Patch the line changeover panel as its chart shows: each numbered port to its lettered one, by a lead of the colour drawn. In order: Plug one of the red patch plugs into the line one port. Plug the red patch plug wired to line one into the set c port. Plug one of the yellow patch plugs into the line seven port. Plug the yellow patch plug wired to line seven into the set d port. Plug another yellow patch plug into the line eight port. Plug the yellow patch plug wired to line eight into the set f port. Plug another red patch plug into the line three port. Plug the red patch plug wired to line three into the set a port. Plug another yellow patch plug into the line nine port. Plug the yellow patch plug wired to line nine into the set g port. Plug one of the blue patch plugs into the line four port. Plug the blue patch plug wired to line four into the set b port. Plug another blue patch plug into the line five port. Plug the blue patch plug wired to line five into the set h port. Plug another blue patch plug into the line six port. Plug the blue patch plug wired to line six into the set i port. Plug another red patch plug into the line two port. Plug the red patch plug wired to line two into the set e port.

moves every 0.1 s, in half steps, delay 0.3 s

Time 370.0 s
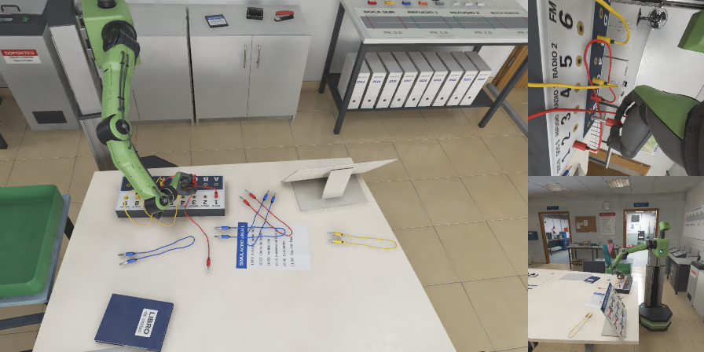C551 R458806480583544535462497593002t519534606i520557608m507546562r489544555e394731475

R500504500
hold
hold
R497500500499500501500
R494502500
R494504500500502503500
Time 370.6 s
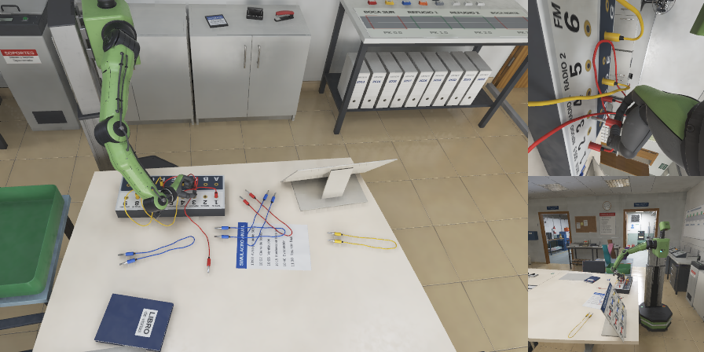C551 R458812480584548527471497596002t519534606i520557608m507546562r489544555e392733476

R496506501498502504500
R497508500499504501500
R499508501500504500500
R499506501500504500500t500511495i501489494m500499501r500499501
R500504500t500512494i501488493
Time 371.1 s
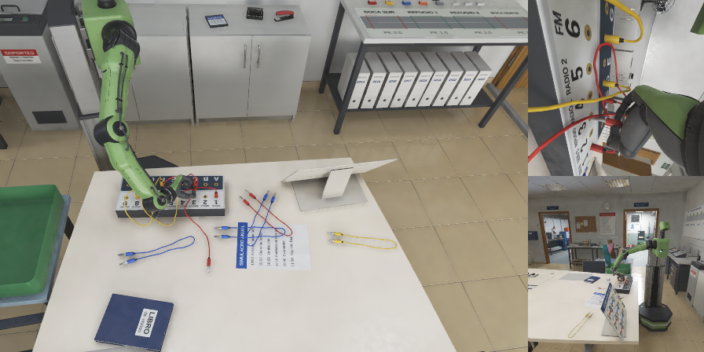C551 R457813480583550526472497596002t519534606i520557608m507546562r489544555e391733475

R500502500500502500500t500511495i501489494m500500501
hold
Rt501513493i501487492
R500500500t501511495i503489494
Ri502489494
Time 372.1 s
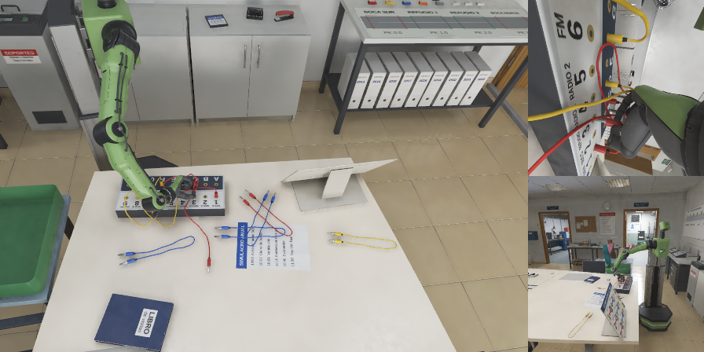C551 R457815480584550523475497597002t518534607i518557609m507545563r489543556e390735476

R500520500500510500500t502515492i503485491
R500520500500510500500t502517490i504483489
R501522499499510501500t502519489i503481487
R501524499499510501500t503521488i504480486
R500520500500510500500t504522487i505479485
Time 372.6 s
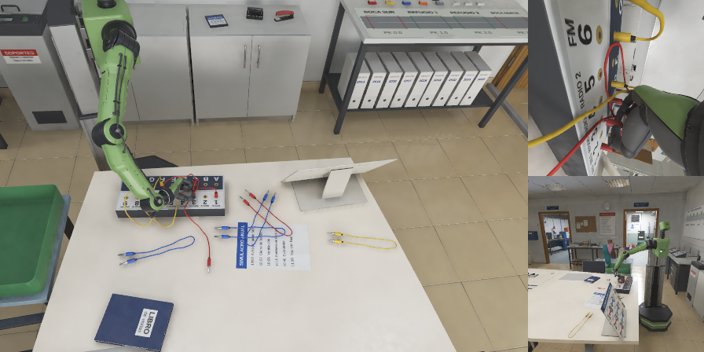C551 R457819480585549517482497598002t517534606i519557608m507545563r489543556e388738477

R499518499
R500518497499506501500t506521487
hold
hold
hold
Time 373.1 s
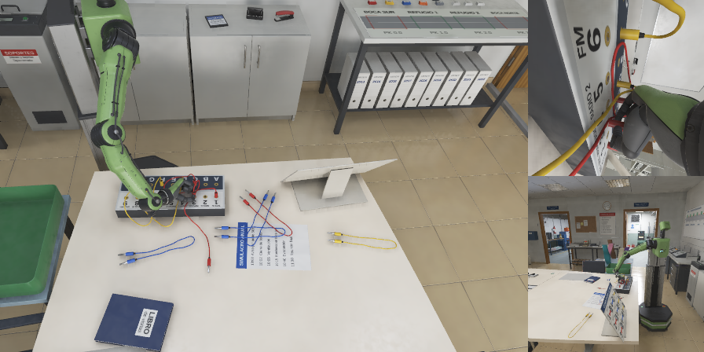C551 R457822480586549511489497599001t514535606i518557608m507545563r489543556e386741479

R499506496504504502500
R500500494511504503500
R502492493510500502500
R502484493507494502500
R500476494504492502500
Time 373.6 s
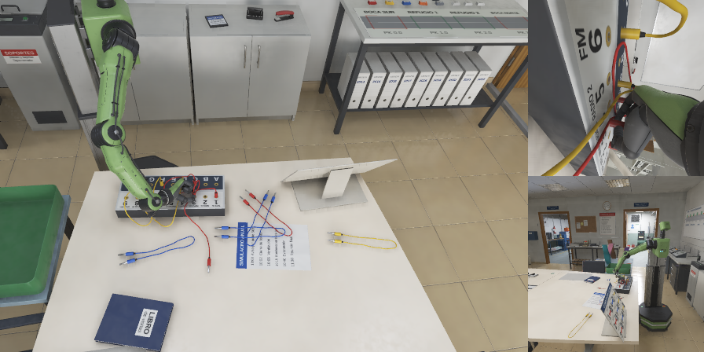C551 R457822480586551511491495599001t513535605i518557608m507545563r489543556e386741479

R502472496500490500500
R502472496499490499500
R502476496500492500500t502522485i505477483
R500482497500494500500
hold
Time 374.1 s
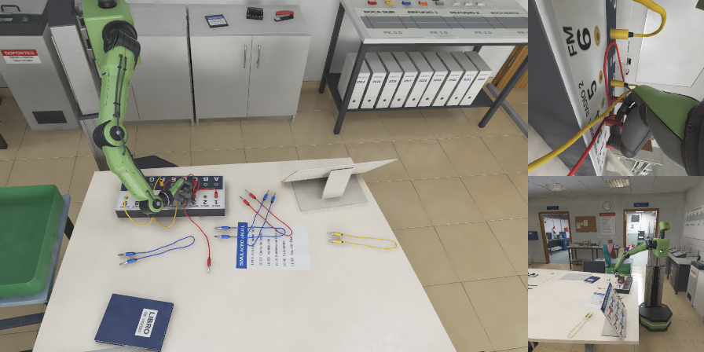C551 R457820479584552517487489599001t519535607i519557609m507545563r489543556e387740478

hold
hold
R499484499496492498500
R499476501493484496500
R499470501494482497500
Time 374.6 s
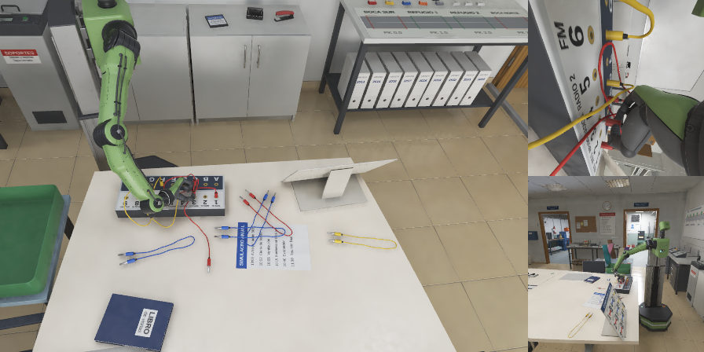C551 R457817479584551519484489598001t518535607i519557609m507545563r489543556e388738478

R500470500497482500500t503520487i505479485
R506464500500480500500t502516491i504482489m500500499r500501499
R508456500500478500500t501511494i503486492
R511446498500476500500i503487493
R514438498500474500500
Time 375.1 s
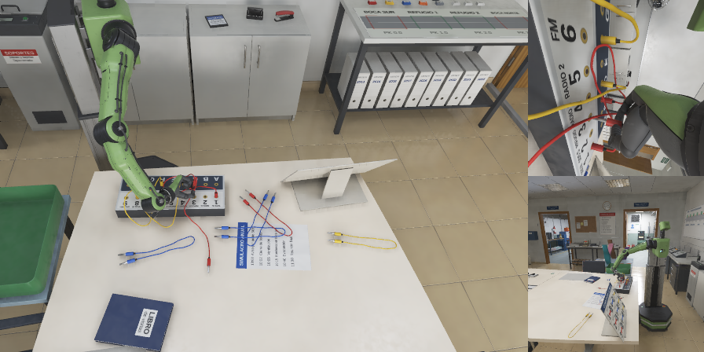C551 R457812479582550527472494596001t518535607i518557609m507545563r489543556e391733475

R518436499500474500500t502513493i503487492
R524438499500478500500t502512494i503488493r500499501
R527448499500484500500m500500501
R528462501
R518502502500510500500
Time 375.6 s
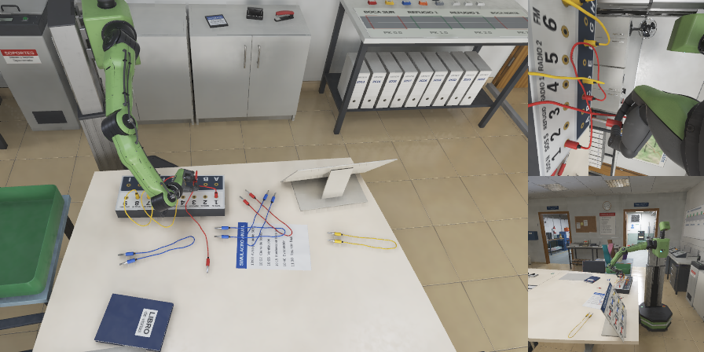C551 R460797479574551545451494587002t517534607i518557609m507545562r489544555e401723474

R506542503500524500500i495489493
R486558502500524497500t504515492i495487492
R470554500499518499500t505517489i496485490
R463542502500510500500t505516490i496486491
R462532503500506500500t505514492i500487493m500500499
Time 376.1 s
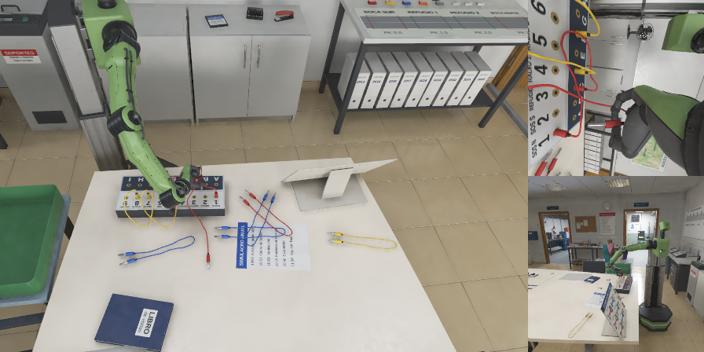C551 R466794480574551545452493587001t516534607i526555609m507545563r489543556e404722474

R469524502t503513493i501489494
R477516502499502501500
hold
hold
R500498500
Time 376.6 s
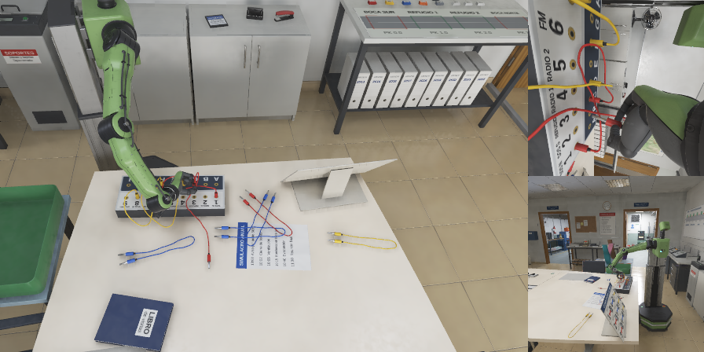C551 R457805480578550537460494592002t519534607i518556609m507545562r489543556e396728474

hold
hold
hold
hold
hold
hold
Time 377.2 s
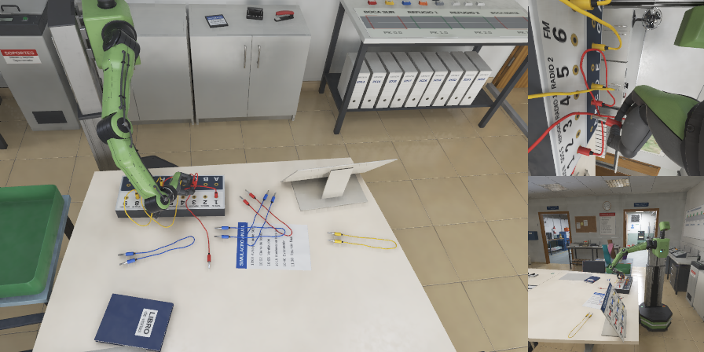C551 R456806480578551537460494592002t519534607i518556609m507545562r489543556e395728474

R497496503493492496500
R493490504488482493500
R489476505488472493500
R484460504492464494500
R477450499496458496500
R473448498499458499500i503488493m500500501
R470456498504468502500t502516491i503486491
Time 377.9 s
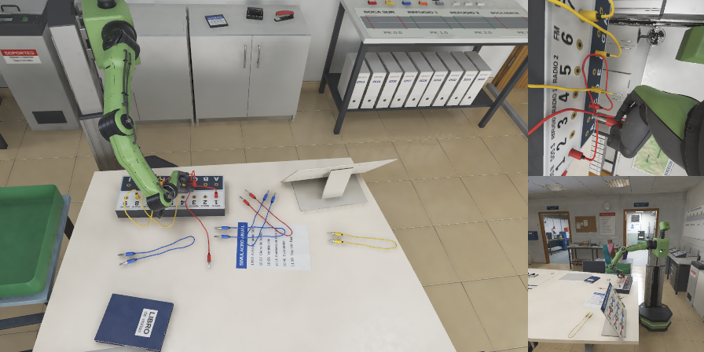C551 R454802481574550546446502584002t519534607i518556609m507545562r489543556e398724473

R469466499510480502500t502518490i504484490
R472474499511490500500t502520488i504482488
R479482498508496500500t502519489
Rt502514492i503487492m500500499r500501499
R497496500t501512494i502489494
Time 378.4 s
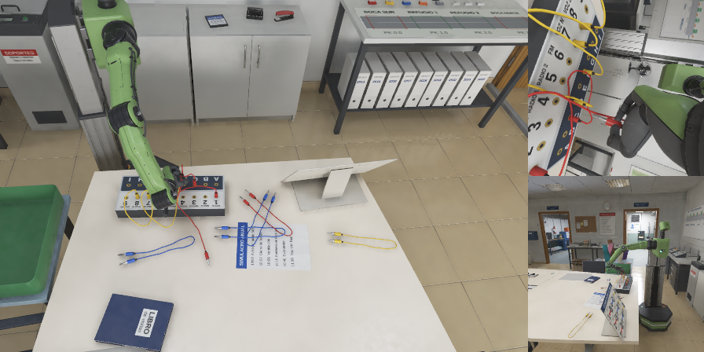C551 R445791480558547567424501565001t519534607i518556609m507545563r489543556e407715473

hold
hold
hold
hold
R501504501e500508500
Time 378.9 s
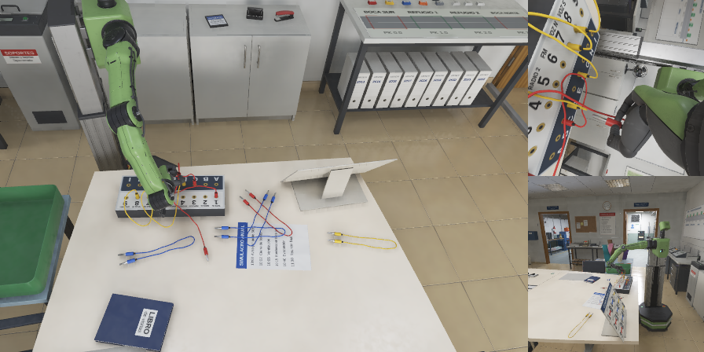C551 R443789480557545568424499565002t519534607i518557609m507545562r489544555e406714473

R501518501e500520500
R500534500e499534499
R500544500e497542500
R500546500e497544500
R500540500e500544500
R500526500e500530500
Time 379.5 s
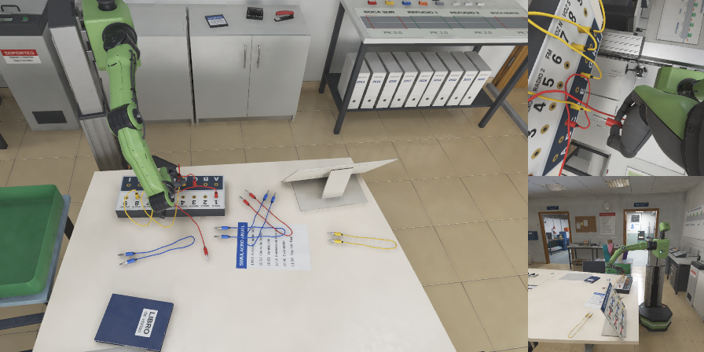C551 R443793480557545568424499565002t519534607i518557609m507545562r489544555e406718473

Re500512500
R500500500500500500500
hold
hold
R506508503497502500500
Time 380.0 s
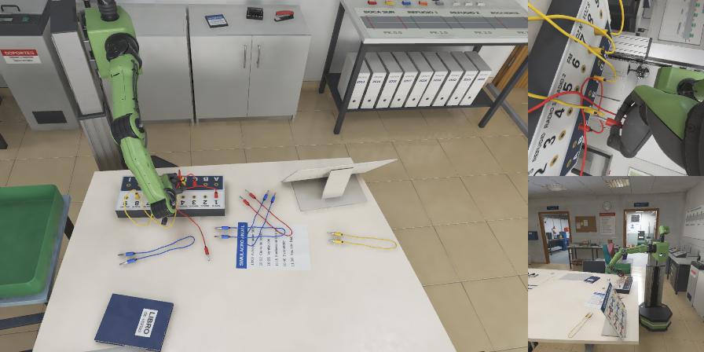C551 R443802480557545568424499565002t519534607i518557609m507545562r489544555e406727473

R514516503493504498500
R527520505490508498500i503488493m500500501r500499501
R537520504492512500500
R538518503494518500500
R535516500497520500500i495488492
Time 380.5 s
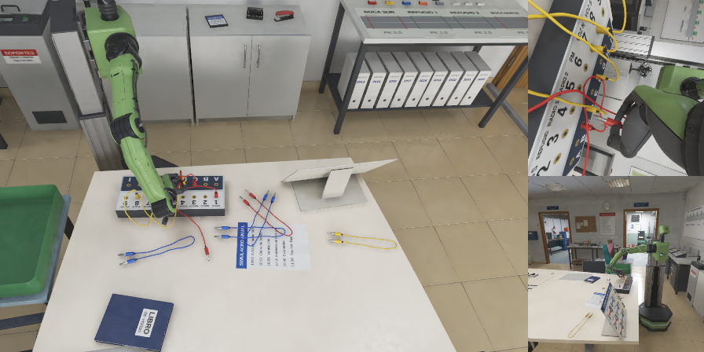C551 R445803480559547566425501566002t519534607i518557610m507545562r489544555e406727473

R528514498500518500500
R520510498500514500500t504513493
R510506499i499488493
R503500500500504500500
Rt503513493i501489494
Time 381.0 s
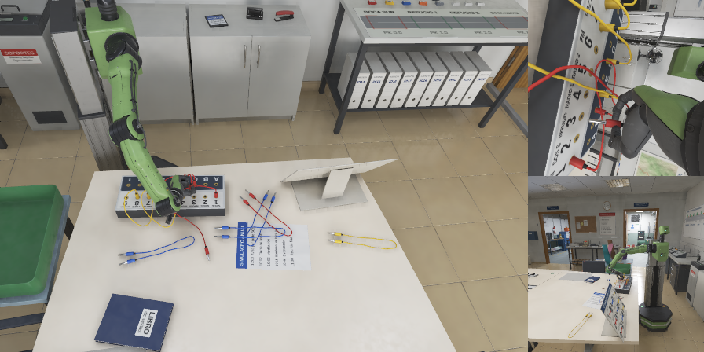C551 R455808481568550555436504576001t517534607i522556609m507545563r489543556e405730473

hold
hold
hold
R499502501504508496500
R497504503513516491500
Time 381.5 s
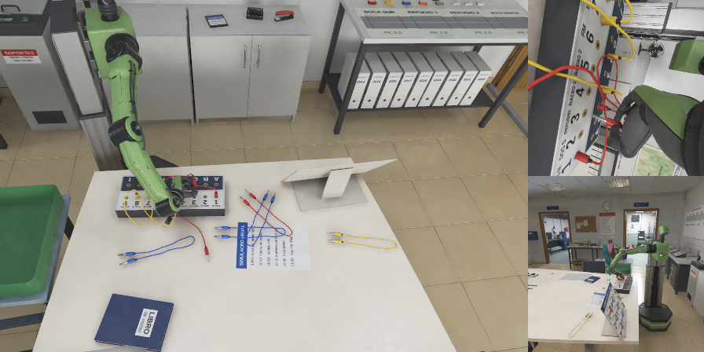C551 R456809480570549552439503579002t519534607i520556609m507545563r489543556e404731473

R497506503522520488500
R499508501524522488500
R499512501520520489500
R500514503513514493500
R500510503
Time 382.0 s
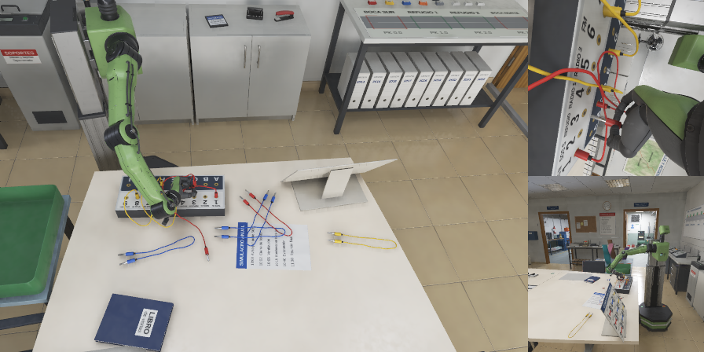C551 R456809480577541549447499585002t519534607i521556610m507545563r489543556e399737474

hold
R500500500500500500500
hold
hold
hold
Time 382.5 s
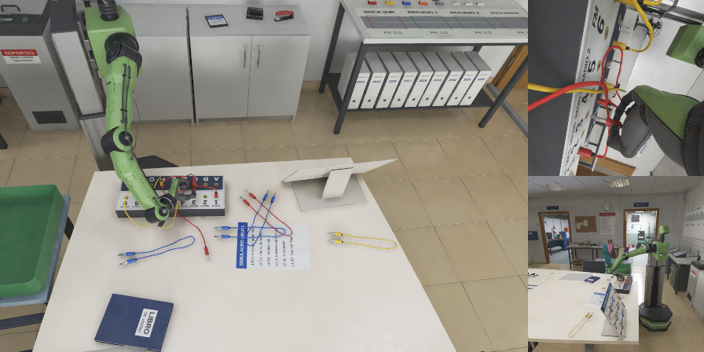C551 R456811480584532544456493590002t519534607i521556610m507545563r489543556e394745476

R500502500500500503500
R500504500498500504500
R500506500498502504500
R500508500498502504500
R500510500499504501500
R500510500
R500508500500502500500
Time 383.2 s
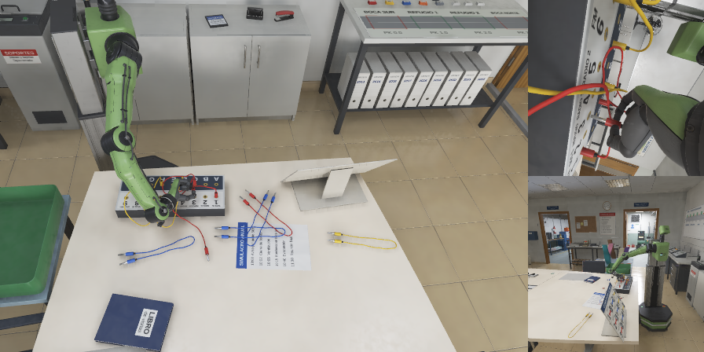C551 R456812480584535543457492590002t519534607i521556610m507545563r489543556e394745476

R500504500500502500500t503513493i500488492
R500502500500502500500
hold
hold
hold
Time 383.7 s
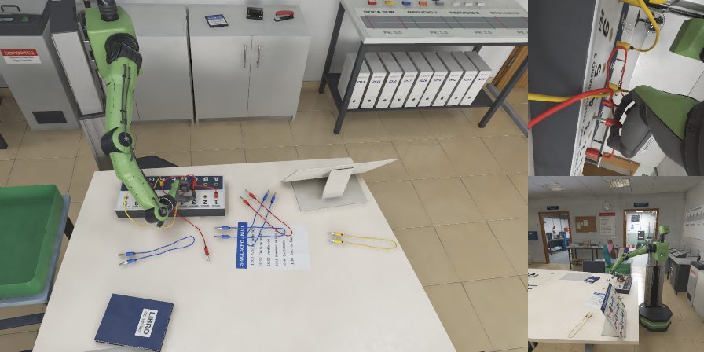C551 R456814480584535541459492591002t519534607i521556609m507545563r489543556e393746476

R500502503500502500500
R500506503500504500500
R499510501500506500500
R499514501500506500500t503515492i501487492
R499518501500508500500t503517490i501485490
R499520501500510500500t501518489i503482488
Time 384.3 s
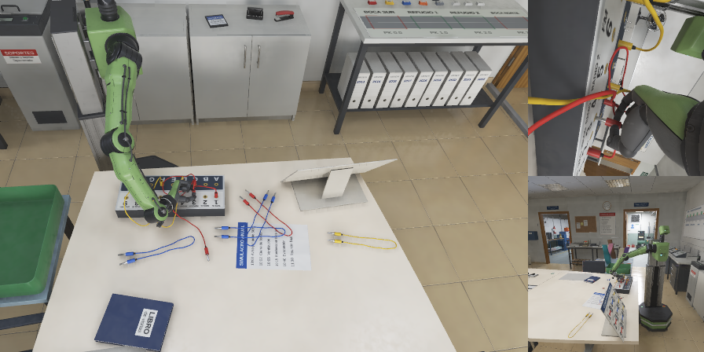C551 R457815480585535539461492592002t519534607i520556609m507545563r489543556e393747476

R499520501500510500500t501520488i504481487
R499520501500510500500t503522486i505479485
R501520501500508500500t504523486i505478484
R500518500500508500500
R500516500
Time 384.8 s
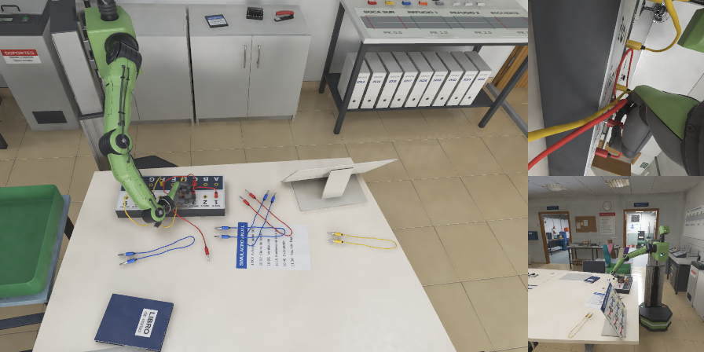C551 R456819480588534533468493594001t516534607i519556609m507545563r489543556e391750477

R500514500499506501500
hold
hold
hold
R500508500t506520488i504481486m500500501r500500501
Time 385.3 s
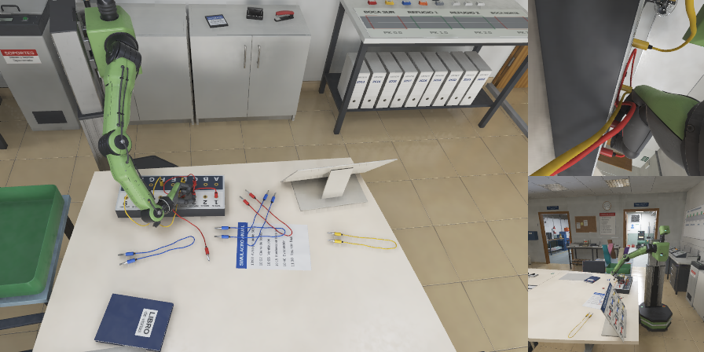C551 R456822480589535529472493596001t514535606i518556609m507545563r489543556e389752478

R500508500500502500500t505510494i502492493m500499505r501499504
R500506500t504498500i499505498m500499506r501498508
Rt504492502i499510499m500498508r500500507
Rt504491503i499510500m500498505r500499505
R499498501501498499500t502493501i499509500m500499504r500499503
Rt500498499m499501503
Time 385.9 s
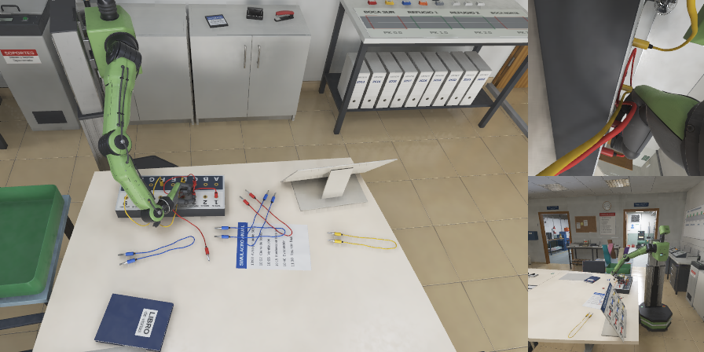C551 R457822480589535528472492596001t514535605i518558608m507544567r490542560e389752478

R500492500t500501498
R501476499504492499500i500502500
R499456499509484497500t500506498i500496499m500500499r500500499
R492434494511476498500t500510497i501491497m501500497r500500497
R482416490516470496500t500499500i500499500m501500500r500500501
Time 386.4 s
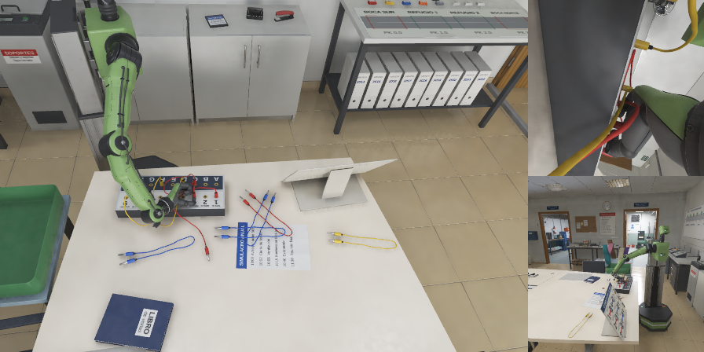C551 R456822480589535529472492596015t517526607i517570607m506543574r490540566e389752478

R475414488516470496500t500503500i500497500m500500499r500500499
R476420489514472498500t500494502i500502502m500500502r500500502
R482438492507476499500i500501501
R487458495499480501500
R493478498
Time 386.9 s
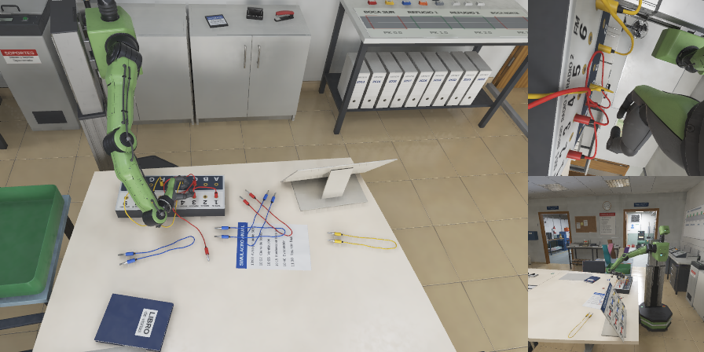C551 R453804479581528552451482585009t518531605i518566606m507544573r490540565e396746476

R497492503500496500500
hold
hold
hold
hold
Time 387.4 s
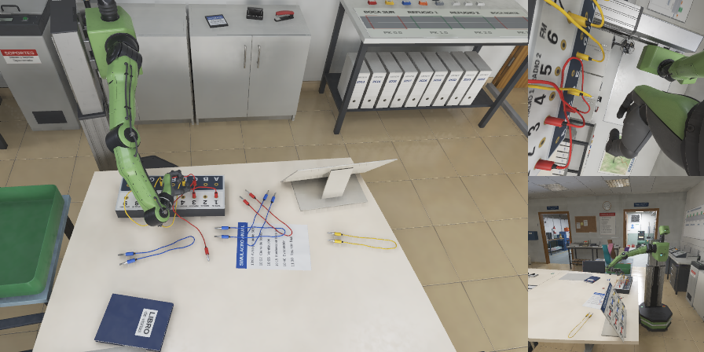C551 R449794478572527564439480577013t517527606i518567607m507544574r490540566e399741475

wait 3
R501496501e500494500
R501482501e500480500
R499466501e500466500
R499454501e501458499
R499446501e503454500
R500446503e503454500
R500452503e501456499
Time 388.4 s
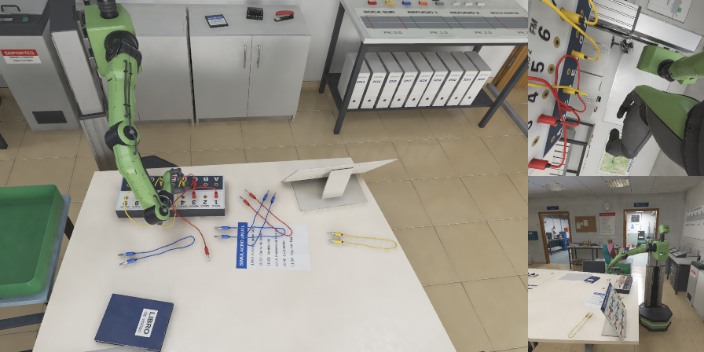C551 R450790478572527564439480577013t517527606i518567607m507544574r490540566e399737475

R499462501e497458500
R497476503e497470500
hold
hold
R501502499
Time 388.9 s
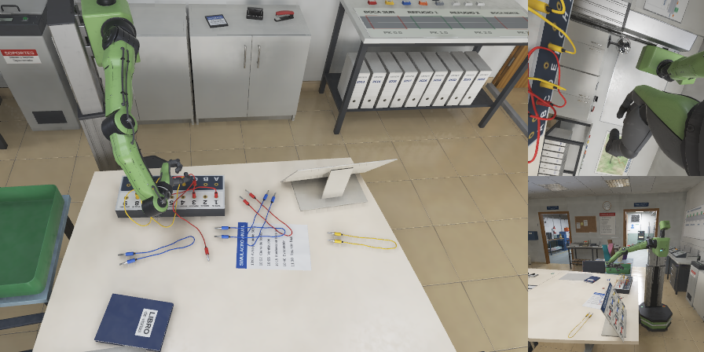C551 R450777478572527564439480577013t517527606i518567607m507544574r490540566e399724475

hold
hold
B502500499
B510500495
B520500489
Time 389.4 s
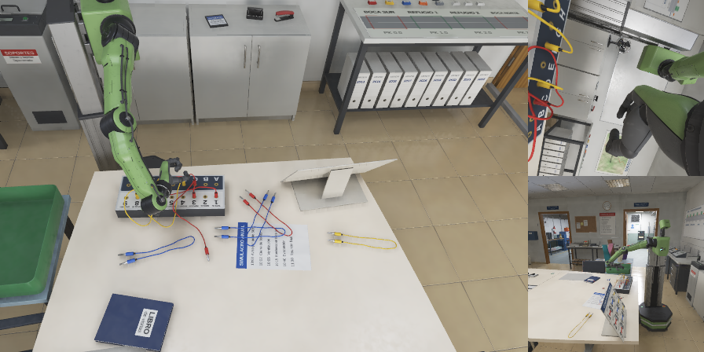C551 R449776478572527564439480577013t517527606i518567607m507544574r490540566e399723475

B530500483
B540499478
R503500500 B548499474
B555499471
B560498468
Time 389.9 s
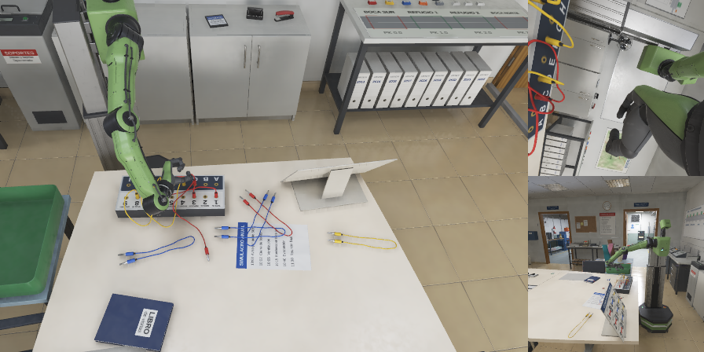C551 R453776478574527562442480579013t517527606i518567607m507544574r490540566e403723476

B565498465
B567498465
B567498465
B565498465
B562498467
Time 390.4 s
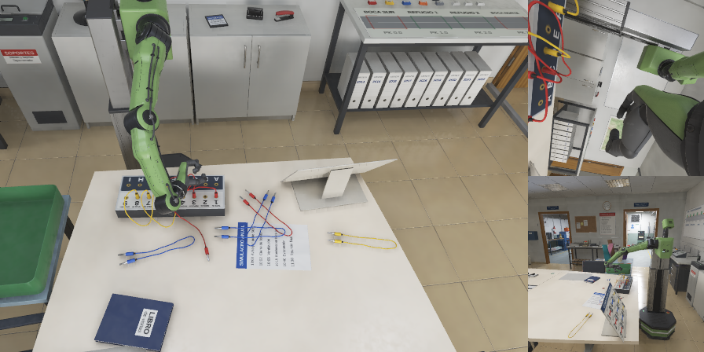C551 R469776476581527553451480585013t517527606i518567607m507544574r490540566e419723480

B558498469
B551498473
B544499478
R497500500500500500500 B535499483
R499500501 B525499487
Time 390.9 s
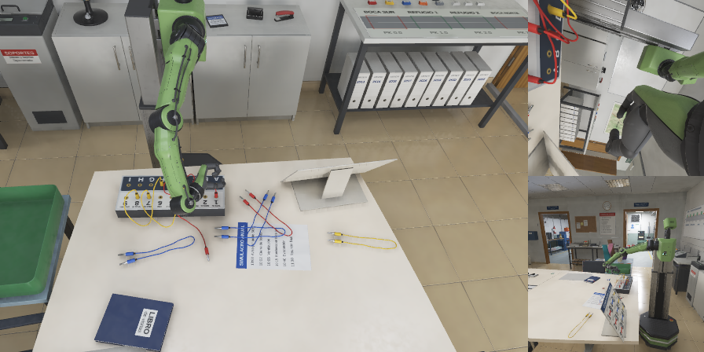C551 R488776471587527542463480591013t517527606i518567607m507544574r490540566e438723482

B515500493
B505500496
B500500486
B499500467
R494498500 B500500451
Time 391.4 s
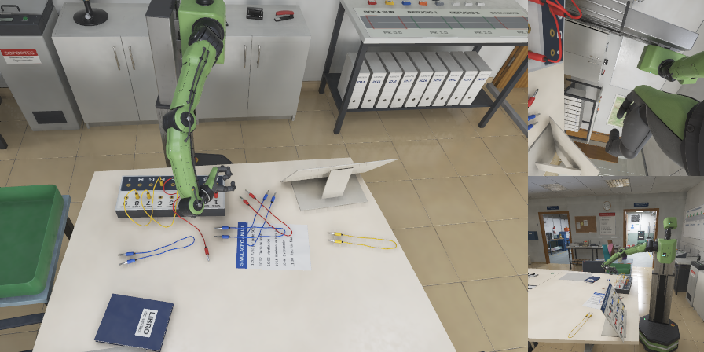C551 R497776469589528536468480593013t517527606i518567607m507544574r490540566e448723482

R496500498 B500500444
B500500447
B500500458
B500500476
hold
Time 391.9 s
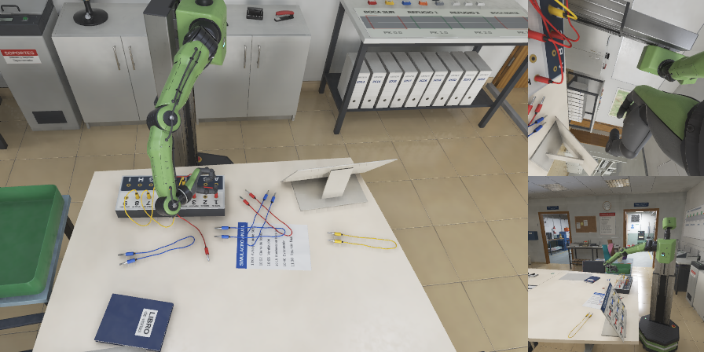C551 R478776463593527525481480596013t517527606i518567607m507544574r490540566e432723483

R506500500
hold
hold
R499498501
hold
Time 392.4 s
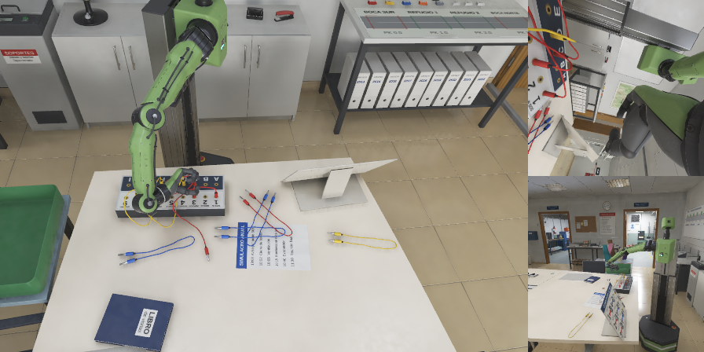C551 R466776461595527516489480597013t517527606i518567607m507544574r490540566e422723484

hold
R513516491501508510500
R526536478502520523500
R538554464505532534500
R544566450506544541500
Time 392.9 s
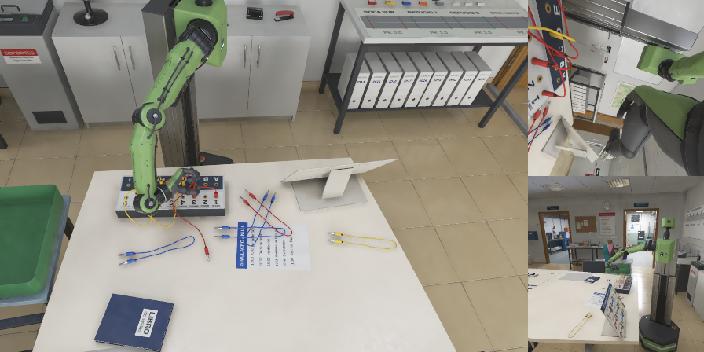C551 R467776461595527517488480597013t517527606i518567607m507544574r490540566e422723484

R544570442509552544500
R540568438511558544500
R535564435513562540500
R529558434513564534500
R525550436515566527500
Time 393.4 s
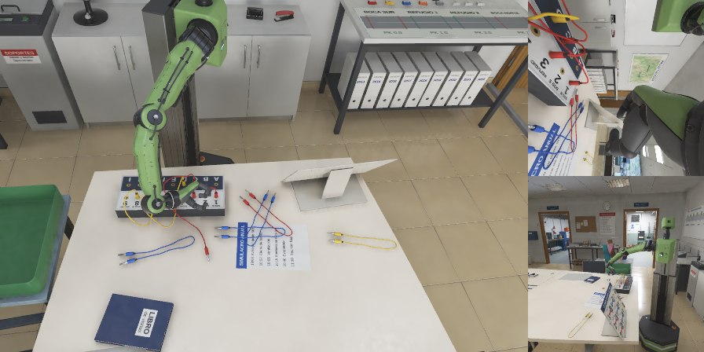C551 R476792449582556490527477594013t517527606i518567607m507544574r490540566e423724484

R520544437516568523500
R516538438516570517500
R512532442515572513500
R509526448517572509500
R506522453517572503500
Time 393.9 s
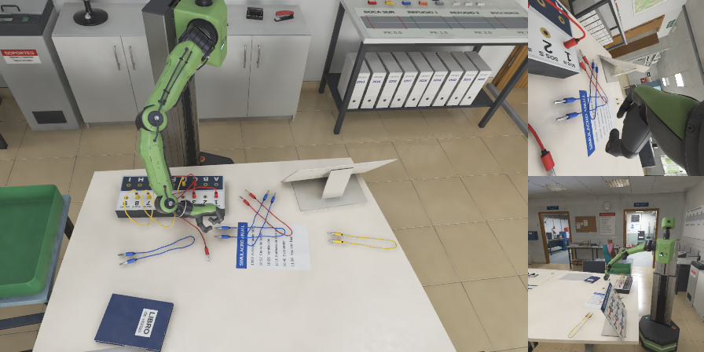C551 R483808431545580461580482557013t517527606i518567607m507544574r490540566e424726485

R504518458514572498500
R504514463514572495500
R501510469514572489500
R499508476513570485500
R498508483512570483500
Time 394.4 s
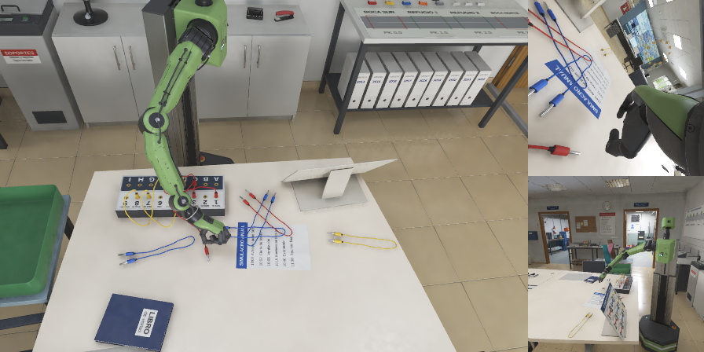C551 R484815417511589457598483491013t517527606i518567607m507544574r490540566e425729486

R498506489511568479500
R497504494511568476500
R497504500506568475500
R496502504505566473500
R494502508505566470500
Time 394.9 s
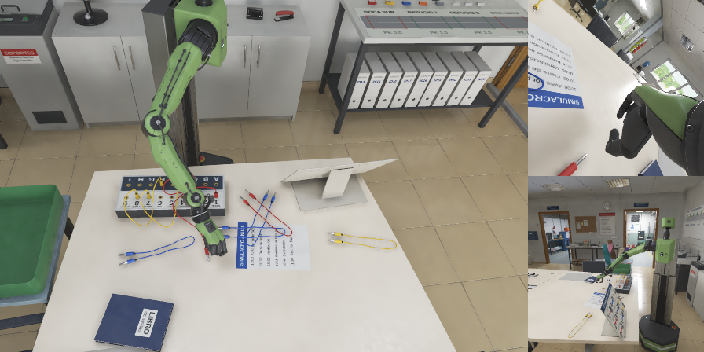C551 R483817412499594467568476431013t517527606i518567607m507544574r490540566e426734487

R493502512504566469500
R490504518501566469500
R487504524500564467500
R483508532498564469500
R480514538497566470500
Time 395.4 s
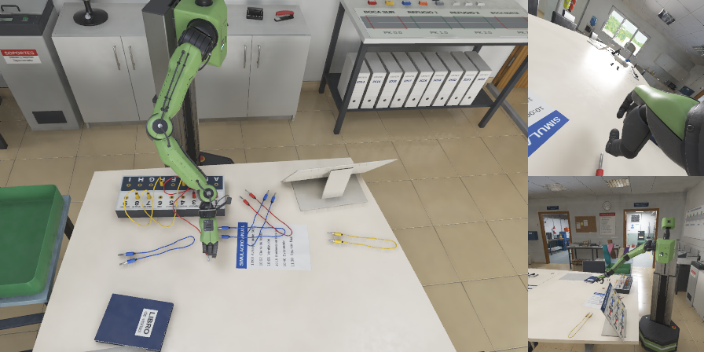C551 R481819413506596472505471404013t517527606i518567607m507544574r490540566e428740490

R479518545495566469500
R473520553494566470500
R471520560492566474500
R473520561491560478500
R476518559491554481500
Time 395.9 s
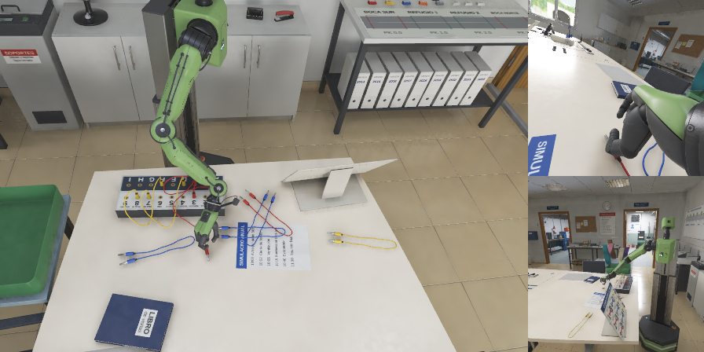C551 R477822422515592463441478422013t517527606i518567607m507544574r490540566e430748495

R482514548491542487500
R486508535495528491500
R492504518497514497500
R497502506
hold
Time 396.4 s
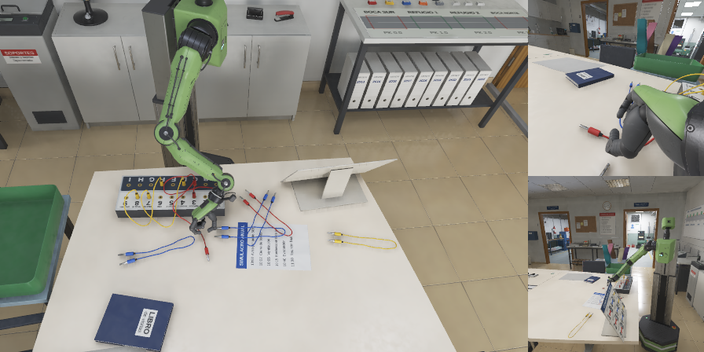C551 R470826437509585449407489465013t517527606i518567607m507544574r490540566e431756502

hold
R503508489501500499500
R508518476504500499500
R511524468506500497500
R511526462506500497500
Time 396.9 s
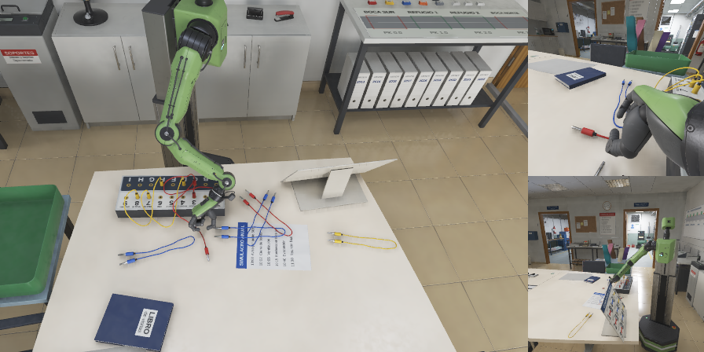C551 R469827439507585447405490471013t517527606i518567607m507544574r490540566e432757503

R511524465506500497500
R509520472506500497500
R508516476504500496500
R506514480503500497500
R505512485503500497500
